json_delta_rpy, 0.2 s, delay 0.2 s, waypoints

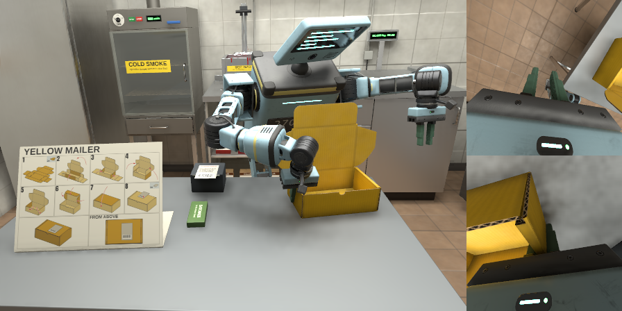R 524 -155 29, -34 2 -94, -7 -100 0, 9. L 498 329 170, 17 -1 -99, -1 -100 1, 24. Base. Camera 1451 -528 583, -91 16 -37, 19 98 -4

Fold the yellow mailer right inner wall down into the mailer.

{"right": {"position": {"x": -49.1, "y": 9.6, "z": 0.0}, "rotation": {"roll": 0.2, "pitch": 0.5, "yaw": -24.9}, "grip": 0.00}, "left": {"position": {"x": 0.4, "y": -1.4, "z": -0.3}, "rotation": {"roll": 0.0, "pitch": 0.1, "yaw": 0.0}}}
